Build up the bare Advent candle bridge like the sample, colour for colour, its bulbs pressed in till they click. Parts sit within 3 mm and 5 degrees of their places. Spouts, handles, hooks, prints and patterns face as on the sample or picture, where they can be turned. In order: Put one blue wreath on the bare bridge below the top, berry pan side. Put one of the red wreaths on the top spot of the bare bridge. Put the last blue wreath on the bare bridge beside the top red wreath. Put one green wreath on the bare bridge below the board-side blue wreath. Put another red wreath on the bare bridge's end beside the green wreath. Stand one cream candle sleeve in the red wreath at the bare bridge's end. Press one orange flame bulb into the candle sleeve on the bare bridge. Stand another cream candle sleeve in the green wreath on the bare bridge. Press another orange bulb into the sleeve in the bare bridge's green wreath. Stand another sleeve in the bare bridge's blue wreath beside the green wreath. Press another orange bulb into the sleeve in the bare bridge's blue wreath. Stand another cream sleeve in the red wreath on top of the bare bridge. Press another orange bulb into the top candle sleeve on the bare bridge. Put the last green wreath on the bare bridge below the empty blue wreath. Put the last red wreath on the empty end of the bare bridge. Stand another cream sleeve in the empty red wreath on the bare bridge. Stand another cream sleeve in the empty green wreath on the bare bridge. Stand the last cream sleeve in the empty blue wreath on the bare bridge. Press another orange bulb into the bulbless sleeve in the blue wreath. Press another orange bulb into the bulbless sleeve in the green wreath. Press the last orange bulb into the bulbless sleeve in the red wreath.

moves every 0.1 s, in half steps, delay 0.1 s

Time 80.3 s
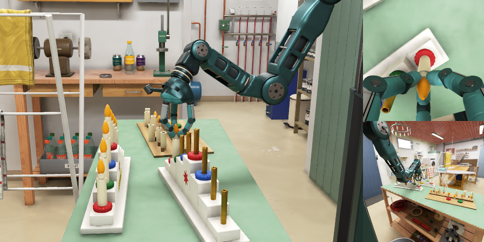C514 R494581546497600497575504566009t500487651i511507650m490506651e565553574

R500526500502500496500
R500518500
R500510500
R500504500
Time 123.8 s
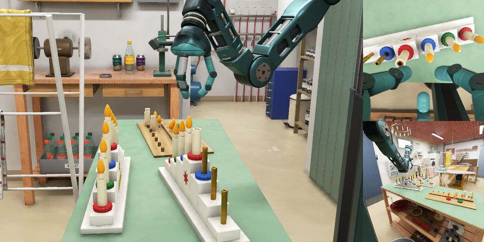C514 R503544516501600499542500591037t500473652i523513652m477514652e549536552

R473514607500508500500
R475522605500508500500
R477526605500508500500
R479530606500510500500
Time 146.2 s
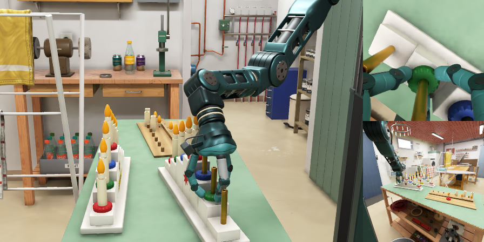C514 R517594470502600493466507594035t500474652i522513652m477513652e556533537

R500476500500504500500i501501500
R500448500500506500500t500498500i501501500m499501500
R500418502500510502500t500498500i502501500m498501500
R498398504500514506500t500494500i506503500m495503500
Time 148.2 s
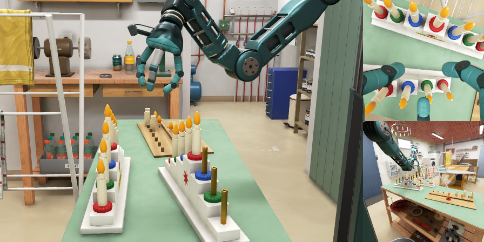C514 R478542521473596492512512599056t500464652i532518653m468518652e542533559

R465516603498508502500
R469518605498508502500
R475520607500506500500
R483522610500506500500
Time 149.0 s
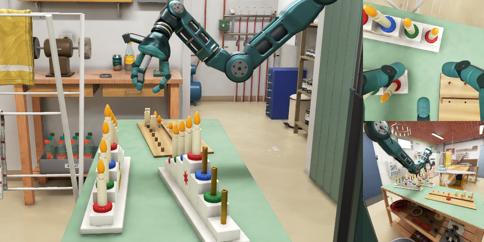C514 R469550567471595493522513597056t500464652i532518653m468518652e542538584

R509528606500506496500
R513528606500506496500
R519532605500504496500
R525532605500504494500
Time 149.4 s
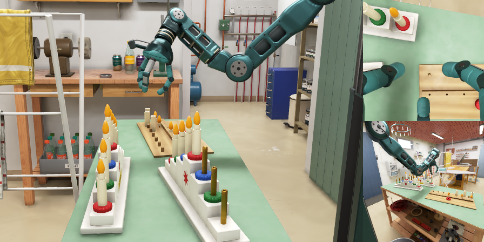C514 R472558592473596494526513596056t500464652i532518653m468518652e546540598

R529532603502504494500
R530532601502504494500
R534536599502504492500
R538538597502504490500
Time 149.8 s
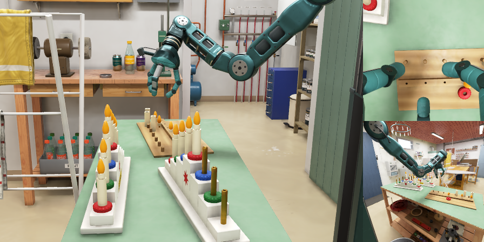C514 R478564612477597495529512595056t500464652i532518653m468518652e549540606

R540542595502504490500
R542546593502504490500
R542550587502502488500
R542556583502502488500
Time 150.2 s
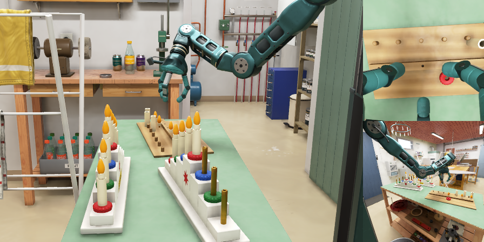C514 R487573632484599497532509594056t500464652i532518653m468518652e553539615

R540570573504502486500
R535582561504502484500
R523592543504502486500
R513598526504500488500
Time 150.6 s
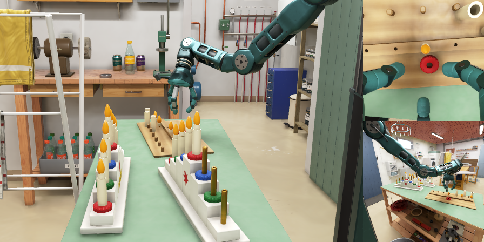C514 R495592647496600499534503594056t500464652i532518653m468518652e555536622

R506586512502500492500
R502564504502500496500
R502534500502500498500
hold
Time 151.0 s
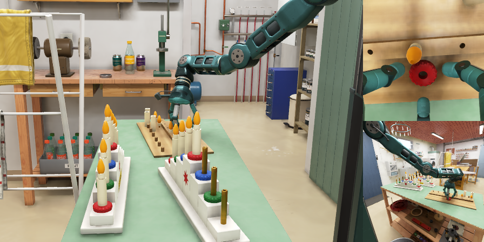C514 R496606649500600500534500594056t500464652i532518653m468518652e552533625

hold
R500500498
hold
hold
R498500498
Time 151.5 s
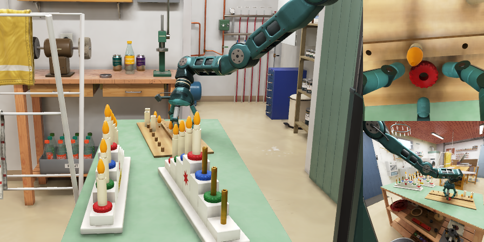C514 R496606649500600500534500594056t500464652i532518653m468518652e552533624

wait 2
R500500500
hold
R500506502t500504500i495497500m504498500
R500516502
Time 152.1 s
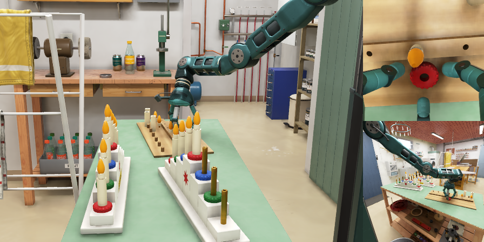C514 R496606648500600500534500594056t500464652i532518653m468518652e552532624

R502522502t500504500m504498500
R502520502t500504500i495497500m504498500
R502514502t500504500m504498500
Rt500504500i496498500m504498500
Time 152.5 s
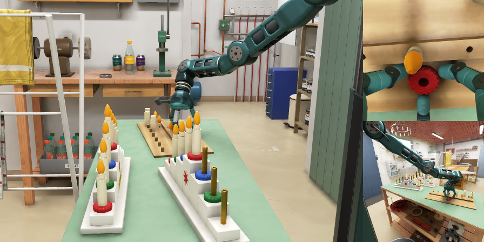C514 R496610649500600500534500594044t500470652i525515652m473516652e550529626

R502508498t500504500i496498500m504498500
Rt500504500i496498500m504498500
Rt500501500i496498500
Rt500502499i496498499m503498499
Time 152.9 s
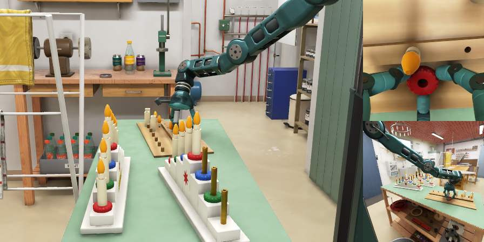C514 R496610649500600501534500594038t500473652i523513653m475514652e550529626

Rt500508497i489494495m510494496
Rt500514494i483490491m517490492
R502496494498500500500t500515494i482489491m518489492
R502476492498500502500
R506460480498500506500
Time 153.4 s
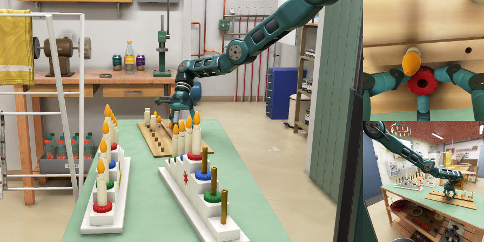C514 R496610649500600500534500594035t500474651i521512651m477513651e550530626

R513456460498500508500
R519458440498498508500
R522458423498498508500
R526458407498498506500
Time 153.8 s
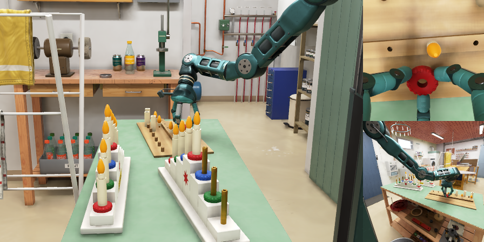C514 R498601642494600499534503594034t500474652i521512651m477513651e559542618

R526460399498496506500
R527462395498496506500
R527462393498496504500
R525462395498496502500
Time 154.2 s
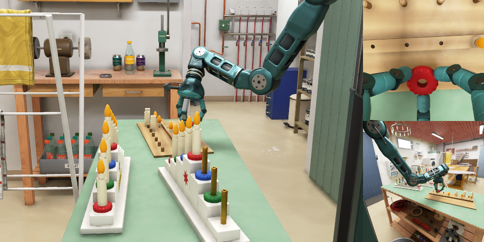C514 R504592621489599498532505595034t500474652i521512651m477513651e569553605

R523464397500496502500
R521466396498496502500
R521466394498496502500
R521466394498496502500
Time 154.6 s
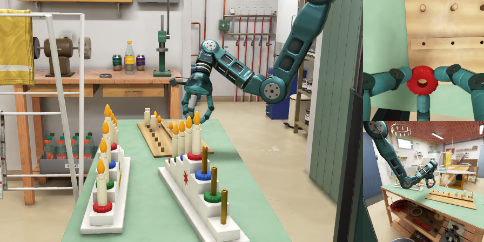C514 R508584599487599498529506596034t500474652i521512651m477513651e575557594

R519468394500496502500
R519468394500496502500
R517466396498496502500
R517466396498496500500i484489492m516489492
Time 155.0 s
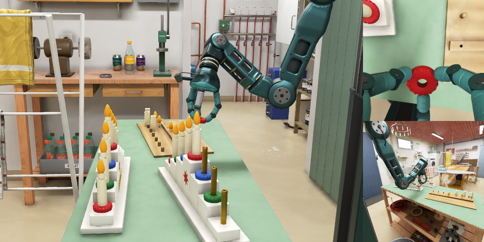C514 R513577576486599498526506596034t500474652i521512651m477513651e579559587

R515466394500494500500i484489492m516489492
R513468392500494500500i484489492m516489492
R513468394498494500500i484489492m516489492
R513466394498494500500i484489492m516489492
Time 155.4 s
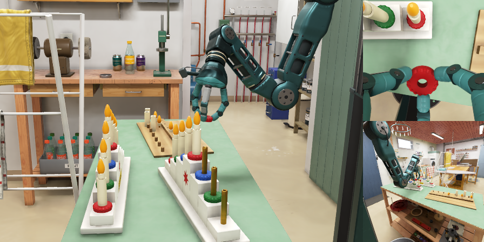C514 R516570554486599498522506597034t500474652i521512651m477513651e576558579

R513466394500494500500i484489492m516489492
R511468394500494500500i484489492m516489492
R509468394500494498500i484489492m516489492
R509468392500492498500i484489492m516489492
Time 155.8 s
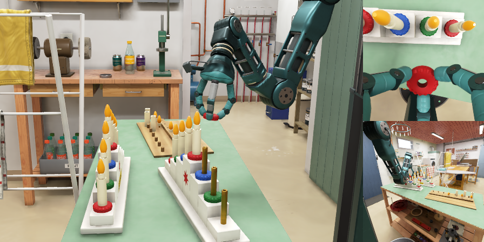C514 R519562528486599497518505598034t500474652i521512651m477513651e569554565

R507468392500492498500i484489492m516489492
R507468392500492498500i484489492m516489492
R507468394500492498500i484489492m516489492
R505468394500490498500i484489492m516488492
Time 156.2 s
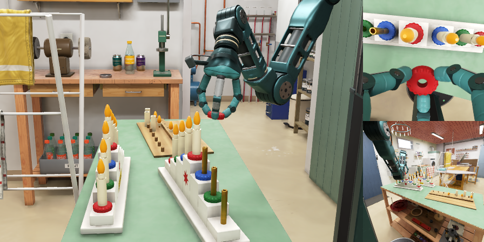C514 R520556508488599498513504599034t500474652i521512651m477513651e565548554

R503468392500488498500i484489492m516488492
R503470392500488498500i484489492m516488492
R503470392502488496500i485489492m516488492
R501470392502484494500i485489492m516488492
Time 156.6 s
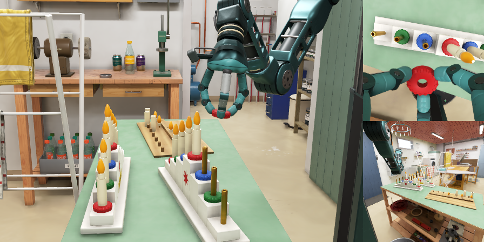C514 R521549482490600498504502600034t500474652i521512651m477513651e560534535

R499472396500480494500i485488492m516488492
R498478400500478494500i485488492m516488492
R498486420502474492500i485488492m516488492
R497496446500470492500i485488492m516488492
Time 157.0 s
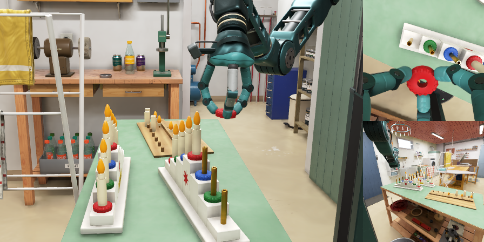C514 R521544460496600500490500599034t500474652i521512651m477513651e556516522

R497504472498474494500i485488492m516488492
R496508490498480496500i485488492m516488492
R498504498500488498500i485488492m516488492
R498502502i485488492m516488492
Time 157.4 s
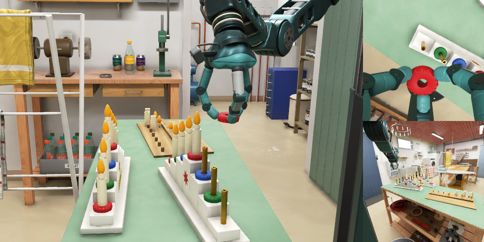C514 R521544455500600500474500596034t500474652i521512651m477513651e554510520

R500500502498498500500i485488492m515488492
Ri485488492m515488492
R500500500500500500500i485488492m515488492
Ri485488492m515488492
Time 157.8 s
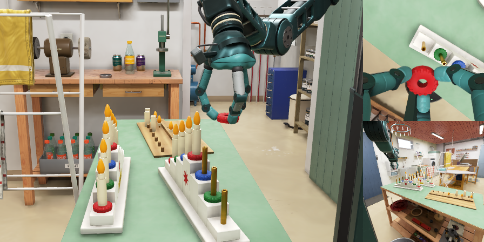C514 R521545455500600499471501596034t500474652i521512651m477513651e554510521

Ri485488492m515487492
Ri485488492m515487492
Ri485488492m515487492
R500500502i485488492m515487492
R500498504i485488492m515487492
Ri485488492m515487492
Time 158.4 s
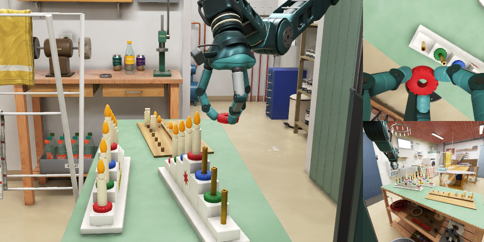C514 R521545455500600500471500596034t500474652i521512651m477513651e554510521

Ri485488493m515487492
Ri486488493m515487492
Ri485487492m515487492
R500502500i485487492m515487492
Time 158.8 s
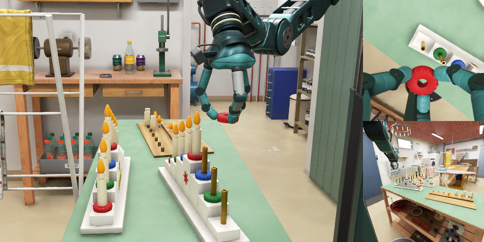C514 R521545455500600500471500596034t500474652i521512652m477513651e554510521

R500512500i485487492m515487492e500510500
R502526500i486487492m515487492e500526500
R502538500i486487492m515487492e500538500
R500548500i486487492m515487492e502544500
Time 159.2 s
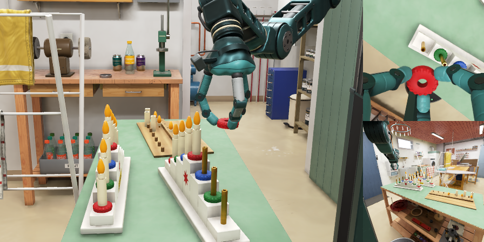C514 R521548455500600500471500596034t500474652i521512652m477513651e554513521

R498548500i486487492m515487492e500544502
R500546500i486487492m515487492e500544500
R500542500i486487492m515487492e500542500
R500542502i486487492m515487492e500542500
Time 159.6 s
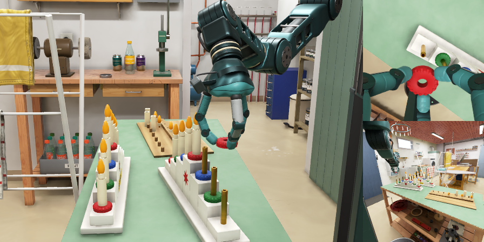C514 R521560455500600500471500596034t500474652i521512652m477513651e554525521

R500540502i486487492m515487492e500540500
R500536500i486487492m515487492e500538500
R500536500i486487492m515487492e500538498
R500538500i486487492m515487492e500540500
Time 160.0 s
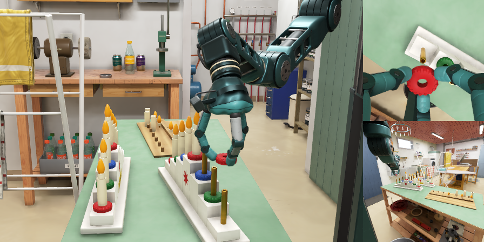C514 R521567455500600500471500596034t500474652i521512652m477513651e554531521

R500540500i486487492m515487492e500542500
R500540500i486487492m515487492e500542500
R500540500i486487492m515486492e500540500
R500532500t500515494i486487492m515486492e500536498
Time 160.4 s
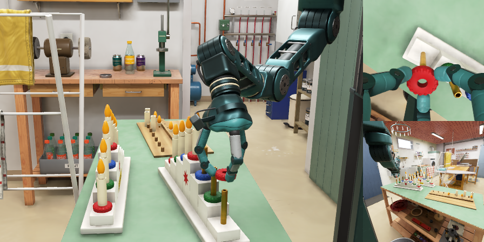C514 R521576455500600500471500596034t500474652i521512652m477513651e554540521

R500518500i486487492m515486492e498526498
Ri486487492m515486492
Ri486487492m515486492
Ri486487492m514486492
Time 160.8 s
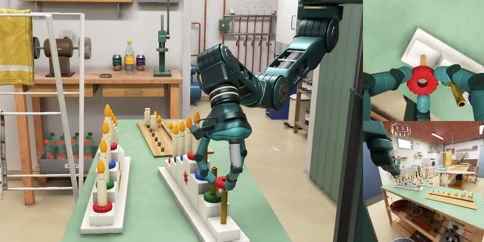C514 R521579455500600500471500596034t500474652i521512652m477513651e554545521

Ri486487492m514486492
Ri486487492m514486492
R500504502i486487492m514486492
R500510502500500502500i486487492m514486492
R500516502498500502500i486487492m514486492
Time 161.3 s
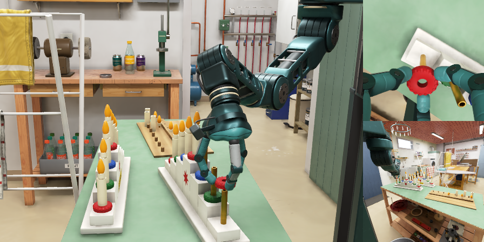C514 R521580455500600500471500596034t500474651i521512652m477513651e554545521

R502520502i486487492m514486492
R500524502i486487493m514486492
R500530500i486487493m514486492
R500538500i486487492m514486492
